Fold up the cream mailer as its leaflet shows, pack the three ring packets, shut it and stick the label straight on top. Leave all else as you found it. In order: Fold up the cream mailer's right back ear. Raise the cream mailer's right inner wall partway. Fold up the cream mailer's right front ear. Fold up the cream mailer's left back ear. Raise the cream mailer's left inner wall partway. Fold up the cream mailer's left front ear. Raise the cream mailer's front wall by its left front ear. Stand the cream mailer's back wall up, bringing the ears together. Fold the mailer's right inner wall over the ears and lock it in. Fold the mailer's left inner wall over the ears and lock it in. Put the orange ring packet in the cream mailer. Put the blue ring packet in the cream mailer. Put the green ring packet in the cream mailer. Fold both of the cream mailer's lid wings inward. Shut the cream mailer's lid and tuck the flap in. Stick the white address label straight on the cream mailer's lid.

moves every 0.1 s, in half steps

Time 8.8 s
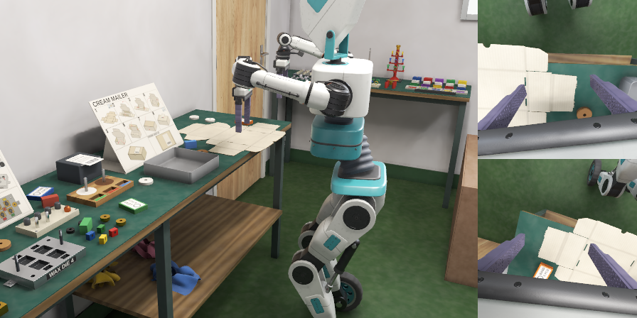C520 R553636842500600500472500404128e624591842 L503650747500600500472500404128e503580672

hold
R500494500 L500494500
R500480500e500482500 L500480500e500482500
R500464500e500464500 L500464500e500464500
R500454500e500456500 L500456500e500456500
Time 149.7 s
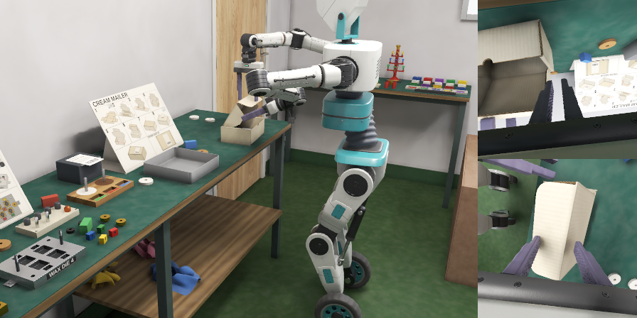C520 R510634804500600499406500535068e568569851 L504645769418545536461501408017e515590689

L449534508489508453500e522494410
L452526525484510436500e517486434
L461524533487510432500e509504477
L468524537488508435500e498522510
L484526529493506454500e495530526
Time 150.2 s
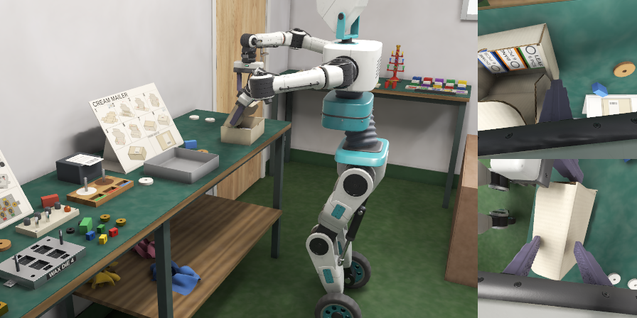C520 R510634804500600500406500534068e568569851 L492653775457584532458513410000e518592678

L497528518496502477500e496524522
L501530506498500491500e499520514
L500526500e502512502
L500516498e502508502
L500514498498500500500e500504502
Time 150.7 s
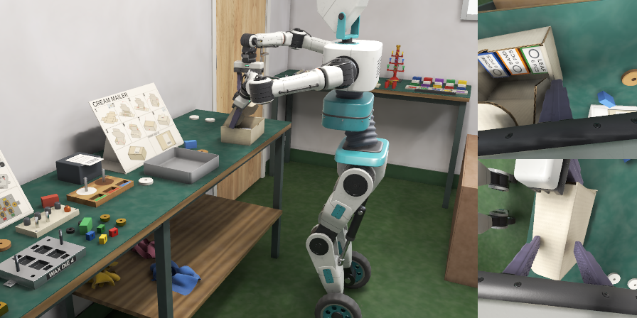C520 R510633804500600500406500534068e568569851 L491658777467589532459517410000e517596681

hold
hold
R495528503496502489487
R495550503493502482481
R497550504503500507500
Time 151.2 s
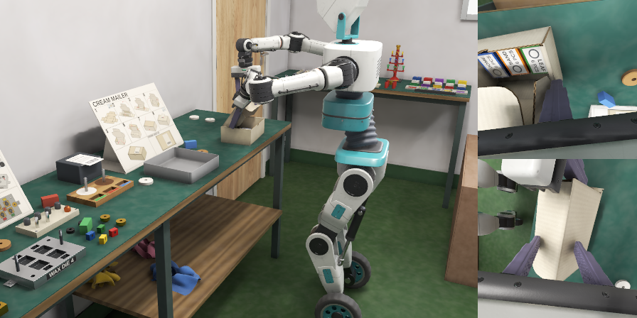C520 R510640804507600497407507535059e566573849 L491658777467589532459517410000e517596681

R500538502515500538500
R506534501521500551497
R504534501521502557500
R506536499520500555500
R509536498517500548500
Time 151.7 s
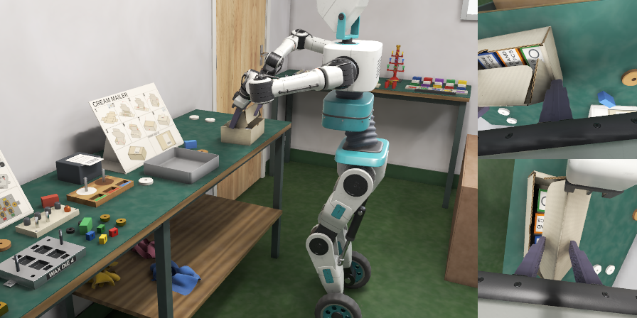C520 R512648804463592514414460532048e572570858 L491658777467589532459517410000e517596681

R507534497513500537500
R507530497510500524500
R509524498502500502524
R511516496491500472500
R515510495483500452532 L500510500
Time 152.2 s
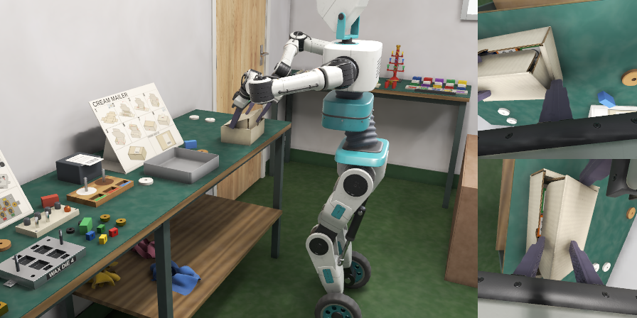C520 R515654802457589517417454531061e571573857 L491658777467589532459517410000e517596681

R520506494480500447500 L500500500
R518506491482500456500 L500484492498504500522
R518512491487500471500 L497460473493514503500
R518522491492498480500 L498454457483526503500
R511524494495500485500 L503466452473540503500
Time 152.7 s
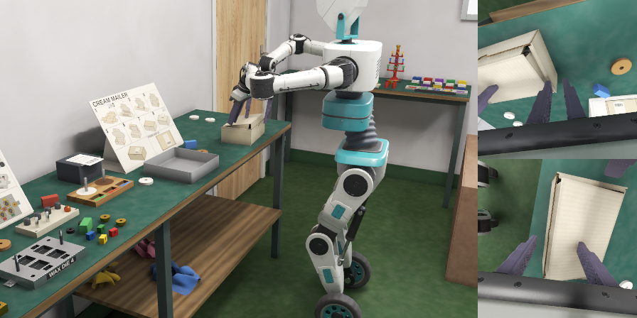C520 R519657801486599505407485535081e571576858 L491650771470591528446508416022e518591677

R507524497496500487500 L508480451469548504500
R504522499498500491500 L508484449466550506500
R502518498497500495500 L508484449466552506500
R502512498 L508484451467552504500
R502506498500500498500 L506488460473540503500
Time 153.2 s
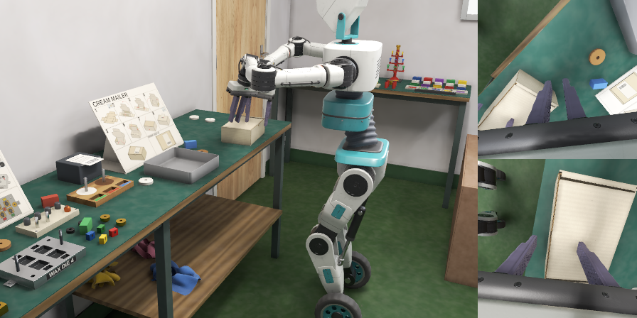C520 R520661800491600503407490535081e570579857 L493645757476596512413484453022e518584674

L502494480485520501500
hold
hold
R497472504496502497460
R495440513494508497460 L499500504500502500497
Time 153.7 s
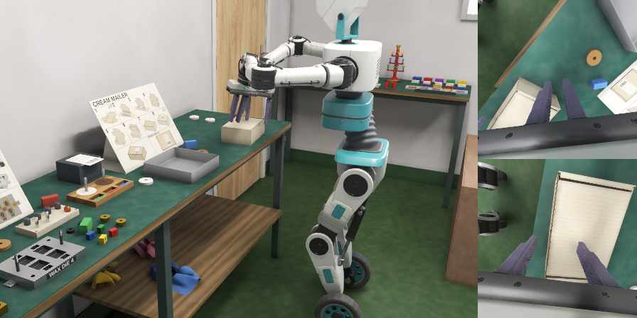C520 R519656801492600502407492537080e571578858 L493645755476597509411482458022e518583674

R504442533485530495460e533476539 L501500525496516497500e489488524
R519464551473550493460 L503500549493532495500e485490548
R523474560469558494473 L503500560489540492500
R523476560469558494500 L503502558489540492500
R524474556469558492500 L501500555491540492500
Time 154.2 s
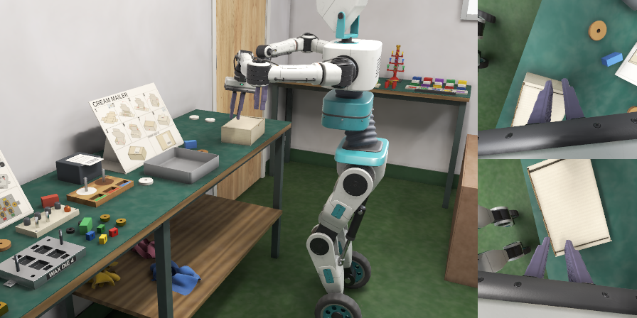C520 R524646815493598479436511576030e586576874 L494645769485599507401486490019e515582688

R521472557469558492500 L501498555491540492500
R519472559469558492500 L501500555491540492500
R518474554471554492500 L503500558491540492500
R512486533483532495500 L503500556491540492500
L500500551493536495500
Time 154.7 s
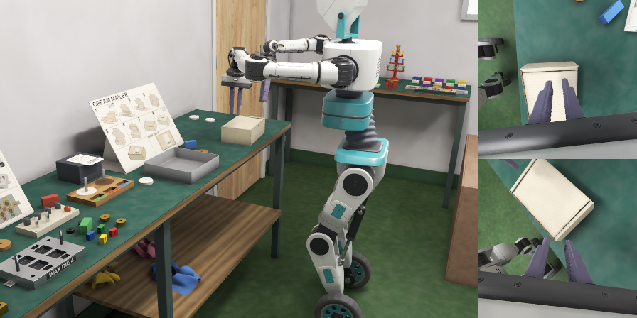C520 R529640828486591462474534590030e606579886 L495645784496600502404495529019e514581708

R498500500 L500502531496522497500
hold
hold
L498498500500500500500
hold
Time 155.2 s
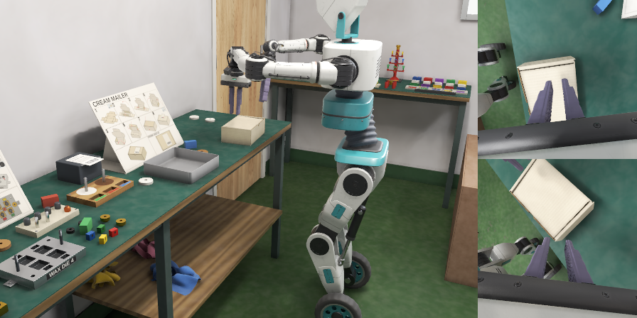C520 R529640828486591462474534590030e606579886 L495645787497600501406497535019e514581713

L500500500
hold
R501498496498500502500
R501496486491500502500
R501492474485498501500
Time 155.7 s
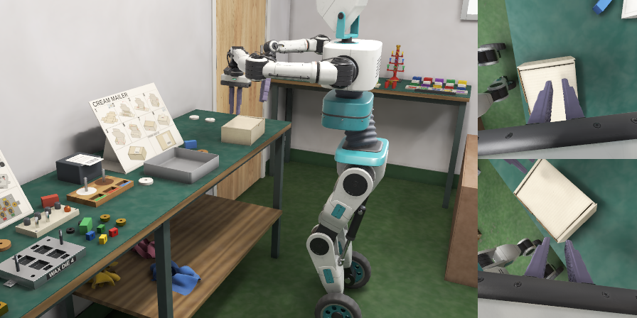C520 R529640826485590458473537589030e606580886 L495645787497600501406497535019e514581713

R499486463479498502500e504500501
R497480453471500504500e511504504 Le500494498
R495468444464502507500e517516507
R492458439457502510500e517516507 Le500494498
R485448442453506511500e519516508
